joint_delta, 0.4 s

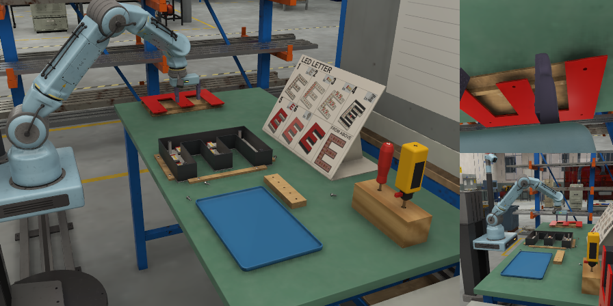R joints 4 37 32 91 -41 68 -75, 580 161 86, 1 0 -100, -100 -2 -1, 72. Torso joints 441. Base. Camera 122 -1405 622, 36 83 -42, 92 -39 1

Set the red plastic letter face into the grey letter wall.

R383564500380460569556501
